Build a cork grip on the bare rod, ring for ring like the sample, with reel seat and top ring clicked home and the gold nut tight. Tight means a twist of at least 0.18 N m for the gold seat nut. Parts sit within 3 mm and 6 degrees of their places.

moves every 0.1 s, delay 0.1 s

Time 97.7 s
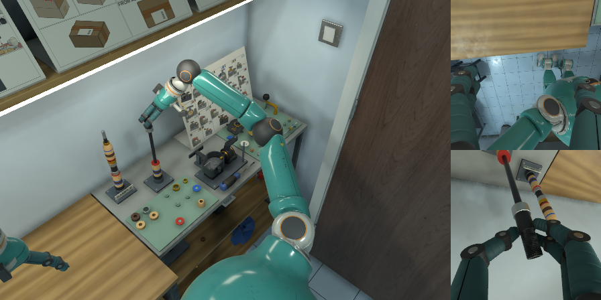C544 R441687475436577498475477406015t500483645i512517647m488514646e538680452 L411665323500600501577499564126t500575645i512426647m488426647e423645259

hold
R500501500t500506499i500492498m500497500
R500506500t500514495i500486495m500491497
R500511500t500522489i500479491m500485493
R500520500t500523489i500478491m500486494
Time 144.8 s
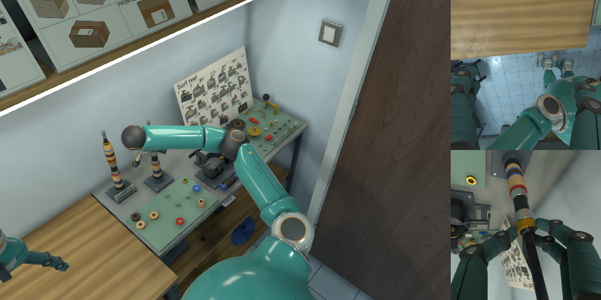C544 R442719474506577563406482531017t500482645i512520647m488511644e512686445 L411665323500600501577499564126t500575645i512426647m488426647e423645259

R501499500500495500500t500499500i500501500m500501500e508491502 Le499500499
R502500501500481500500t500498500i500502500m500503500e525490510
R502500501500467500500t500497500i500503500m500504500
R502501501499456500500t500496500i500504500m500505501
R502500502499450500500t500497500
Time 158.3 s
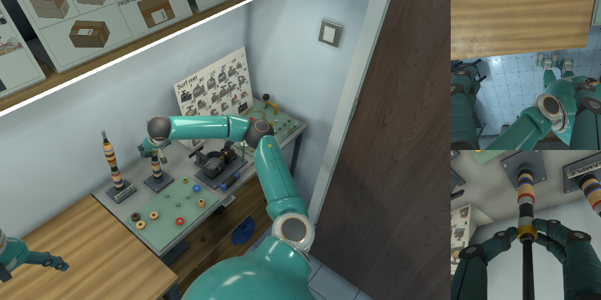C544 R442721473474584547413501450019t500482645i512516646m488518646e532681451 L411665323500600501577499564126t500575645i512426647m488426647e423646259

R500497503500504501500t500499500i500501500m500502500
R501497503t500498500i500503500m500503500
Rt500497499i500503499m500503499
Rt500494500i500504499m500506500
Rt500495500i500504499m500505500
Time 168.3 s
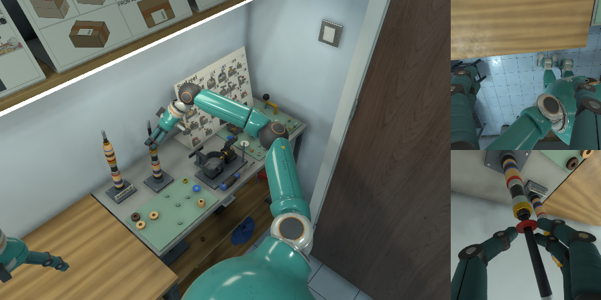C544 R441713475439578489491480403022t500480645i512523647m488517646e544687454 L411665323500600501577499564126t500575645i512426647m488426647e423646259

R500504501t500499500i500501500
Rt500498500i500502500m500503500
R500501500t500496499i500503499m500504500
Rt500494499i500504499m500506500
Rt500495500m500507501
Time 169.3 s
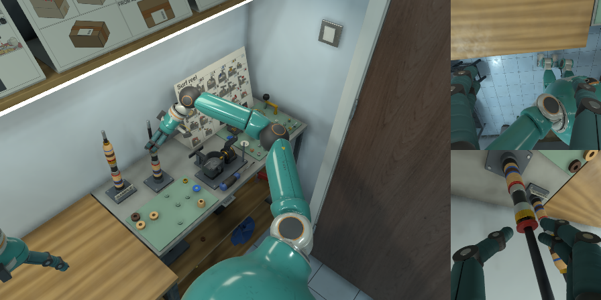C544 R442715475439578489491480403036t500473645i512527646m488525647e545688455 L411665323500600501577499564126t500575645i512426647m488426647e423646259

R525499500
R522503494
R513510487
R502517478e513501499
R495523470501500500500e510501499
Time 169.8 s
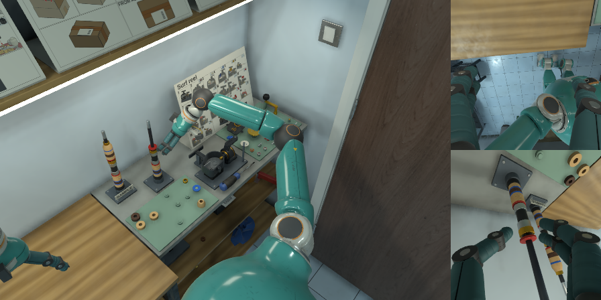C544 R452717473439578489491480403036t500473645i512526646m488526646e556689455 L411665323500600501577499564126t500575645i512426647m488426647e423646259

R492527465e507505500
R491530462501500500500e502507501
R490531461501500501500e500506501
R490531461501500501500e496506502
R491530462501499500500
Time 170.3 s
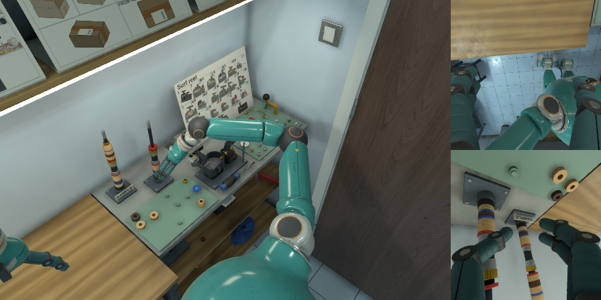C544 R448732454438578491491482402036t500473645i512526646m488526646e559691455 L411665323500600501577499564126t500575645i512426647m488426647e423646259

R491529463501499500500
R492526467501500501500
R493521473
R495515480
R497510487
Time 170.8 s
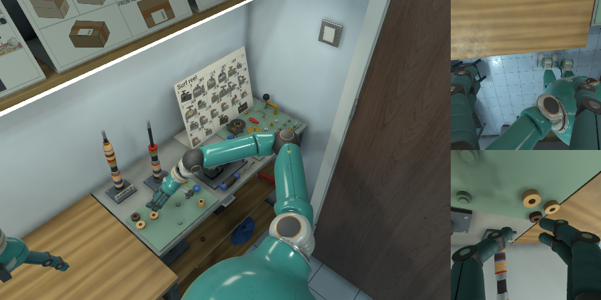C544 R444747435438578492491483402036t500473645i512526646m488526646e554696456 L411665323500600501577499564126t500575645i512426647m488426647e423646259

R499505494
hold
hold
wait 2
R499503500
R499507500501500500500
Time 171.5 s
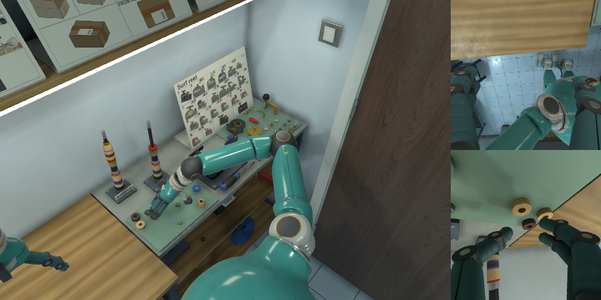C544 R444750431438578492491483402036t500473645i512526646m488526646e552697456 L411665323500600501577499564126t500575645i512426647m488426647e423646259

R499512500
R500514500
R500514500
R500512500t500504500i500496500m500496500e498503500
R500508500t500505500i500495500
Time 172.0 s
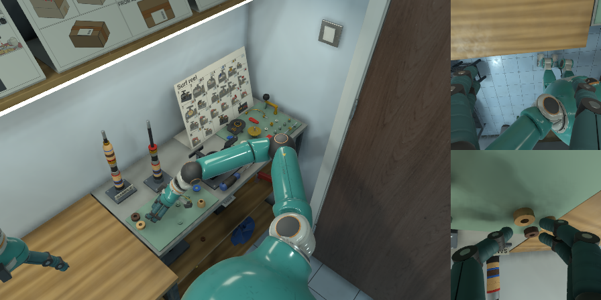C544 R443755431438578493491484402036t500473645i512526646m488526646e551700456 L411665323500600501577499564126t500575645i512426647m488426647e423646259

R500504500m500496500
Rt500504500i500495500m500496500
Ri500498500m500498500
Rt500506498i500495499m500496499
Rt500507497i500495498m500496498
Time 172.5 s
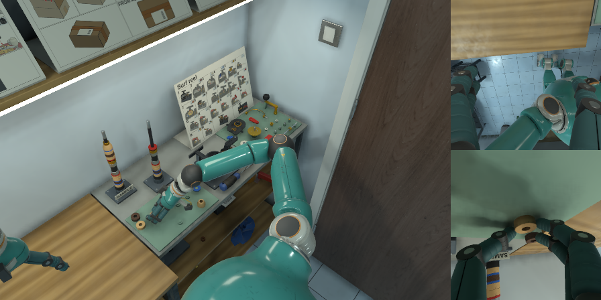C544 R443758431438578493491484402026t500478645i512522647m488521646e551701456 L411665323500600501577499564126t500575645i512426647m488426647e423645259

R500499500t500508498i500493498m500495499
R500495500t500505499i500494498m500498500
R500488500t500502500i500494499
R500479502
R501470505
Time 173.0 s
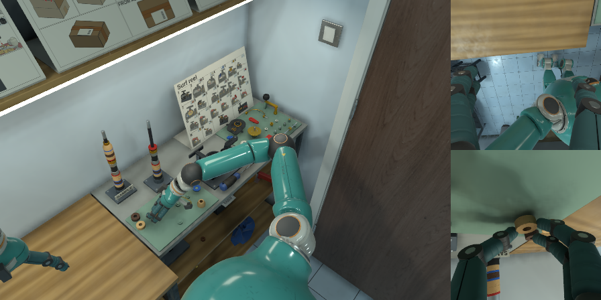C544 R443755432438578493491484402022t500480645i512522647m488517645e551699456 L411665323500600501577499564126t500575645i512426647m488426647e423645259

R504461512t500504499
R506455519
R507453522
R507453523e509481496
R507453524e507482496
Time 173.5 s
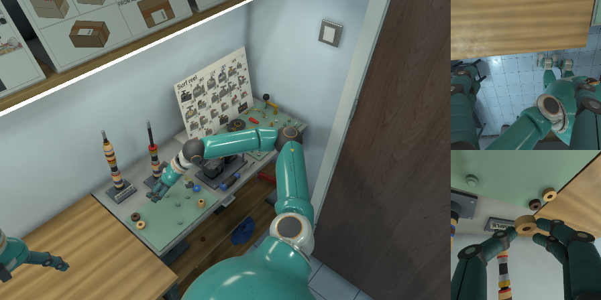C544 R446734439438578493491484402023t500480645i512522647m488517646e556690455 L411665323500600501577499564126t500575645i512426647m488426647e423645259

R507453524499500500500e504483496
R507452524
R507452524
R507453524
R507454524
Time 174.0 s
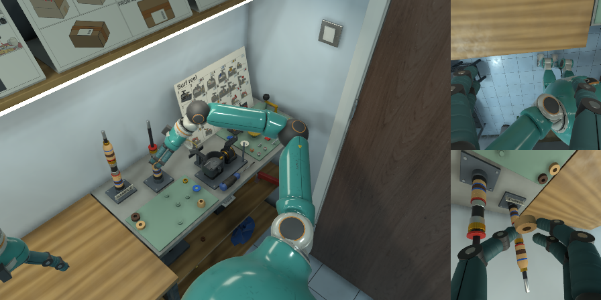C544 R449707453438578492491483402023t500480645i512522647m488517646e558682453 L411665323500600501577499564126t500575645i512426647m488426647e423646259

R506454524
R505455524e485483496
R499463523e481482495
R492472522i500493498e475487496
R483485521m500499500e470492496
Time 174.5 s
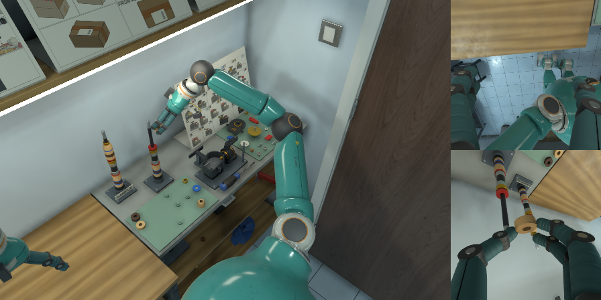C544 R452683466438578492492483402023t500480645i512522647m488517646e551674451 L411665323500600501577499564126t500575645i512426647m488426647e423646259

R477494519
R480499514t500506499i500492498m500498500
R486500509t500504499i500493498m500499500
R493501505i500494498m500501500
Rm500501500
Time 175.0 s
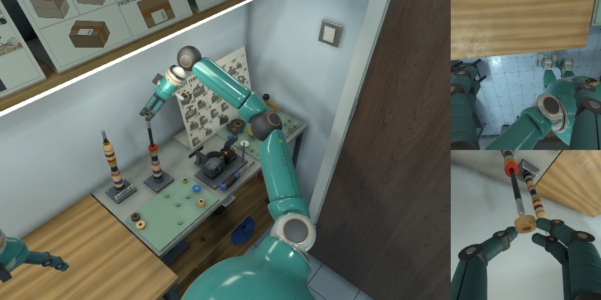C544 R442679474438578492492483402022t500480646i512522647m488515645e535671449 L411665323500600501577499564126t500575645i512426647m488426647e423646259

hold
hold
R500504500
R500507500
R500508500
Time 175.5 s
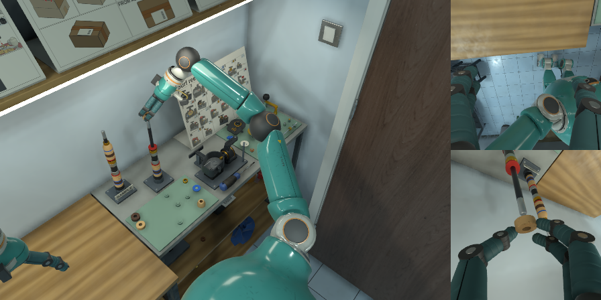C544 R441680475438578493491484402022t500480646i512521647m488516646e535671449 L411665323500600501577499564126t500575645i512426647m488426647e423646259

R500507500
R500507500
R500508500
R500511500
R500516500
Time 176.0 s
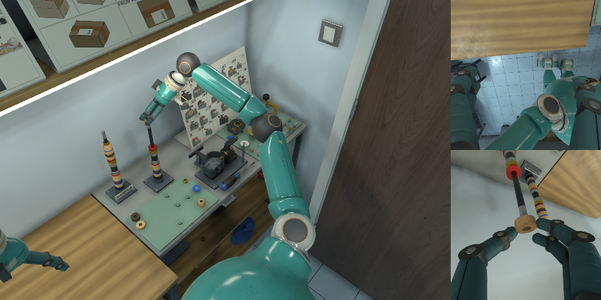C544 R441684475438578493491484402022t500480646i512522647m488516646e537674450 L411665323500600501577499564126t500575645i512426647m488426647e423646259

R500523500
R500528500
R500531500e513512504
R500533500
R501532500
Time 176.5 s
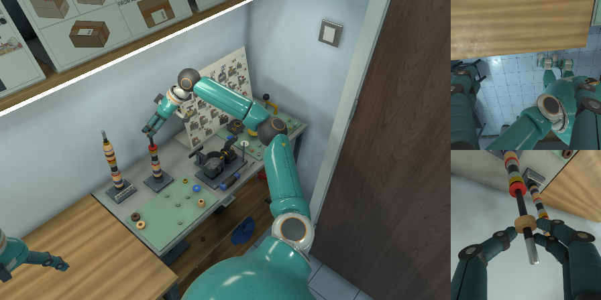C544 R441699475438578493491484402022t500480646i512522647m488516646e542680453 L411665323500600501577499564126t500575645i512426647m488426647e423646259

R500530500
R500523500
R500516500t500503499i500495499
R500509500t500501500i500498500
R500505500t500499500i500501500m500501500
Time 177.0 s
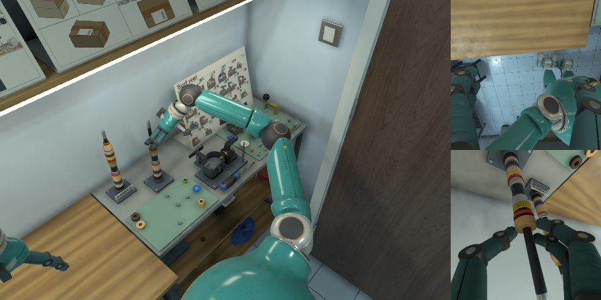C544 R441712475438578492491483402022t500480646i512522647m488516646e545686454 L411665323500600501577499564126t500575645i512426647m488426647e423646259

Rt500498500i500502500m500503500
Rt500496500i500503500m500504500
Rt500495500i500504500m500505500
Rt500495500m500506501
Ri500502500m500506501
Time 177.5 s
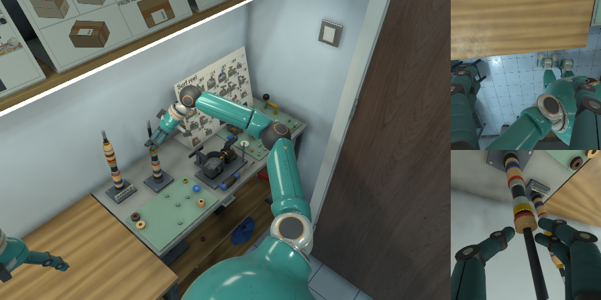C544 R441712475438578493491483402031t500475646i512525647m488520646e546687454 L411665323500600501577499564126t500575645i512426647m488426647e423646259

hold
R504499501
R510499501
R519499501m500501500
R528499501
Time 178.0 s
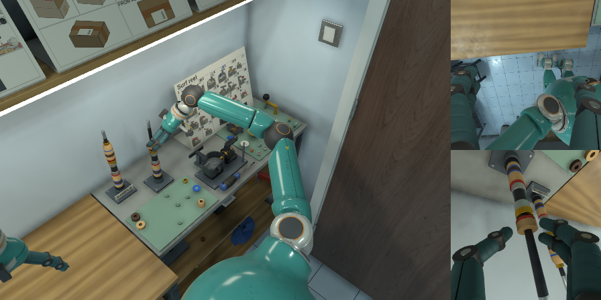C544 R444712475438578493491484402036t500473646i512527647m488525646e548687455 L411665323500600501577499564126t500575645i512426647m488426647e423646259

R524503493500501500500e527498498
R513510481500503500500e523496497
R502517469500505500500
R495523461500507500500
R490528456500509500500
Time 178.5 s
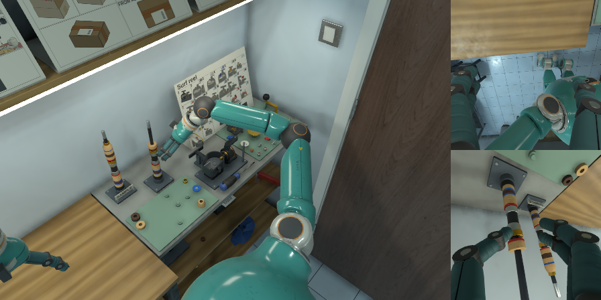C544 R452718466437578497485484402037t500473646i512527647m488526646e561686454 L411665323500600501577499564126t500575645i512426647m488426647e423646259

R486528455500509500500
R480529457500509500500
R473529461499509500500
R468529464499509500500
R465528468500510500500e453508501
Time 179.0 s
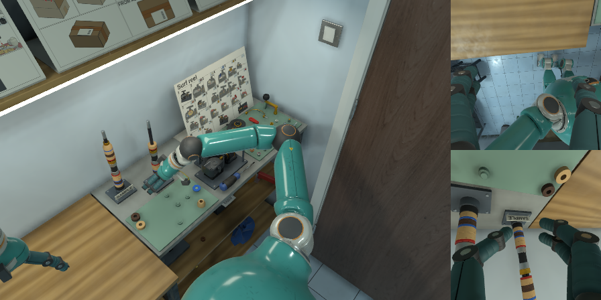C544 R442734442438578507469484406037t500473646i512527647m488526646e554689455 L411665323500600501577499564126t500575645i512426647m488426647e423646259

R467527472500509500500
R474526478500506500500
R483524486500503500500
R493518495
R498511499
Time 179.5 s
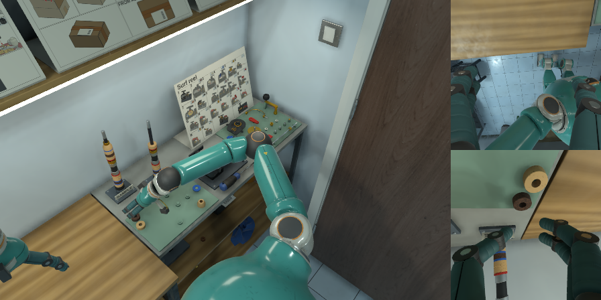C544 R428748430439578514458484410037t500473646i512527647m488526646e532695454 L411665323500600501577499564126t500575645i512426647m488426647e423646259

hold
hold
R500501500
R500504500
R499507500
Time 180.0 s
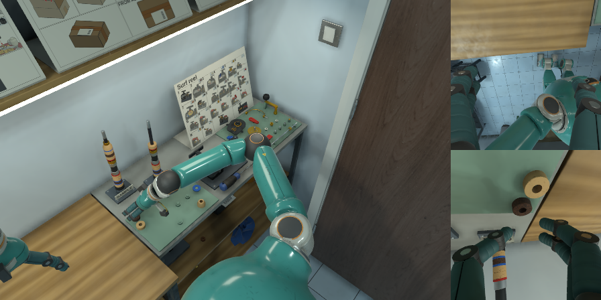C544 R428750430439578514459484410037t500473646i512527647m488526646e531697454 L411665323500600501577499564126t500575645i512426647m488426647e423646259

R499511499
R499515499
R499515499
R499512500t500505500i500495500m500496500
R500508500t500506500i500494500m500495500
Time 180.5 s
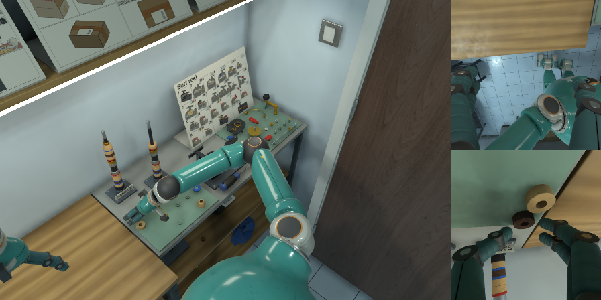C544 R427757430439578514459484410037t500473646i512527647m488526646e530701454 L411665323500600501577499564126t500575645i512426647m488426647e423646259

R501505500i500494500
Rt500504500i500495500m500495500
Rt500505499i500496499m500498500
Rt500509497i500494498m500495499
Rt500512496i500491497m500494498
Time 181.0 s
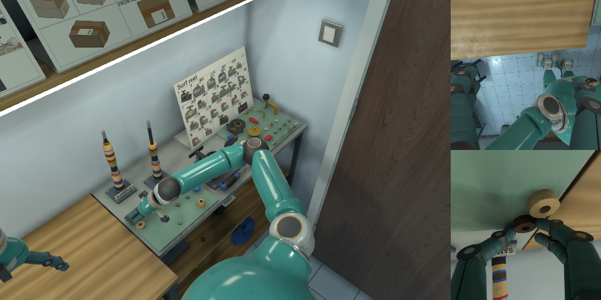C544 R427758430439578515459484410026t500477646i512521647m488520646e530702454 L411665323500600501577499564126t500575645i512426647m488426647e423646259

R500501499i500492497
R500496499i500490497m500495498
R500489499i500491497m500498499
R501477502500498500500t500504499i500492498m500501501
R504468506500496500500t500502500i500495499m500504502
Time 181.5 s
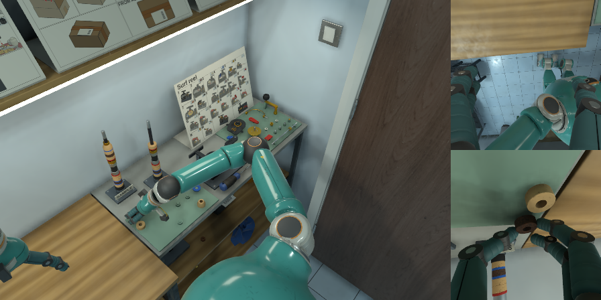C544 R428755430439578514459484410020t500481645i512522647m488513644e530701454 L411665323500600501577499564126t500575645i512426647m488426647e423646259

R509460513500495500500i500494499e520473502
R514456519500494500500t500503499i500493498
R516454523500494500500m500501500
R517454524499494500500t500505498i500493498m500499499
R517453524499493500500
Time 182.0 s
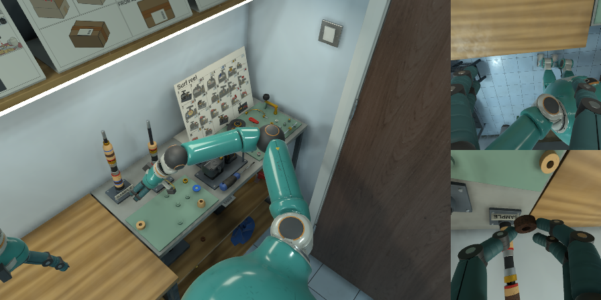C544 R434732439438578508468484407023t500479646i512521647m488517646e541689454 L411665323500600501577499564126t500575645i512426647m488426647e423646259

R517453524500493500500m500499500
R517453524500494500500
R516454524500494500500e512485496
R516454524500493500500
R517453524500493500500
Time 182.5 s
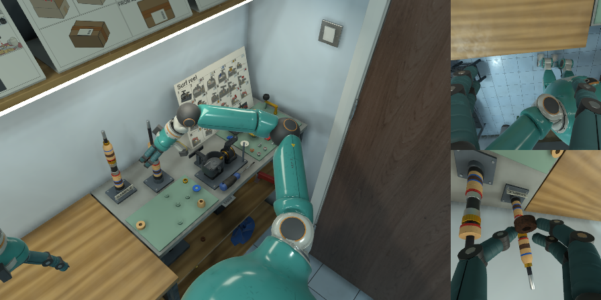C544 R443705452437577500480483403022t500480645i512521647m488516646e552681453 L411665323500600501577499564126t500575645i512426647m488426647e423646259

R517454524500494499500
R515455524500494499500
R508462523500495500500t500505499i500492498
R500471524500497500500t500507498i500491498m500499499
R489483524t500505499i500492498e474489495
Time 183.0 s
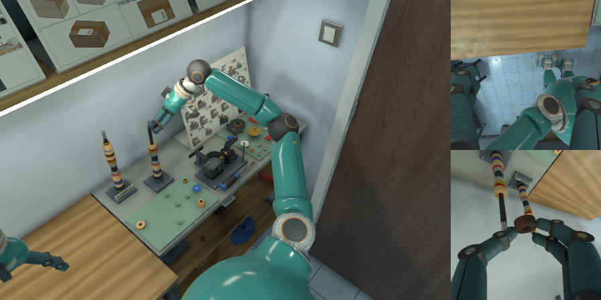C544 R450682466437578492491483402022t500480645i512521647m488516646e549675451 L411665323500600501577499564126t500575645i512426647m488426647e423646259

R481492522t500506498i500491498e471491494
R481499516t500507498i500490497m500499500
R486501511t500509497i500489497m500498500
R493501506t500507498i500490497m500499500
Rt500504499i500492498m500502501
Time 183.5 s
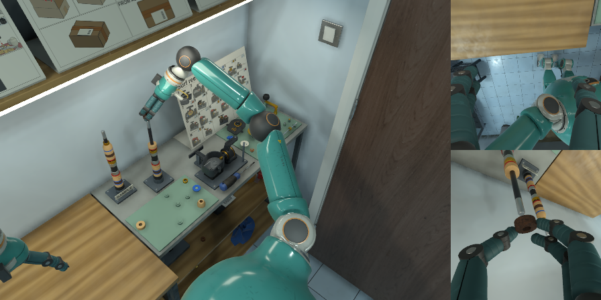C544 R441679475438578492492483402020t500480645i512521647m488514645e535671449 L411665323500600501577499564126t500575645i512426647m488426647e423646259

hold
hold
R499503500
R499507500
R500508500
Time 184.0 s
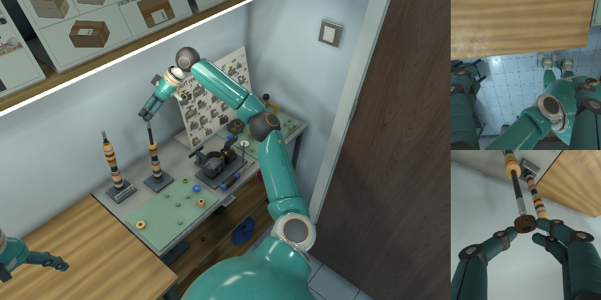C544 R441680475438578492491483402022t500480646i512521647m488516646e535672449 L411665323500600501577499564126t500575645i512426647m488426647e423646259

R500508501
R500508500
R500509500
R500514500
R500521500
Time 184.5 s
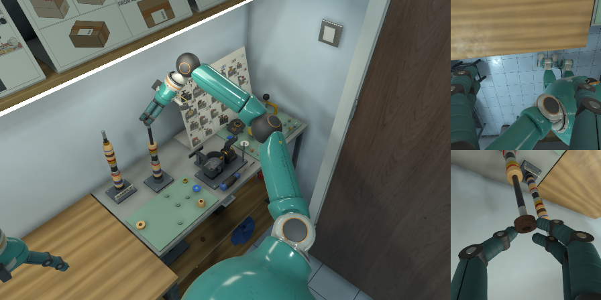C544 R441685475438578493491484402022t500480646i512521647m488516646e537674450 L411665323500600501577499564126t500575645i512426647m488426647e423646259

R500528500
R500533500e513513505
R500535500
R501534500
R500528500
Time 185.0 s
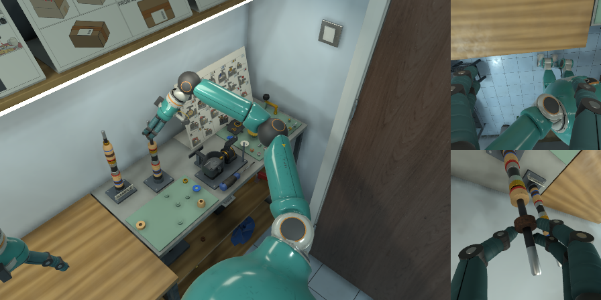C544 R441702475438578493491483402022t500480646i512521647m488516646e542681453 L411665323500600501577499564126t500575645i512426647m488426647e423646259

R500519500t500504499i500494499
R500510500t500501500i500498500
R501505501t500499500i500501500m500501500
Rt500498500i500502500m500503500
R500500500t500496500i500503500m500504500
